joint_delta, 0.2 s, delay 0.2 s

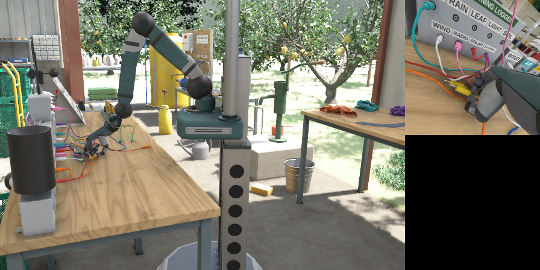R joints -10 36 135 -30 21, 500 101 -2, 3 23 -97, 99 -13 0, 0, tips 17 36 105, 19 53 107, 6 44 71. Torso joints 657. Base. Camera 66 1558 482, -1 -97 -25, -100 1 1

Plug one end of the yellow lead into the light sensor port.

R506526528397663501t501504498i501497498m500500496 B500500500
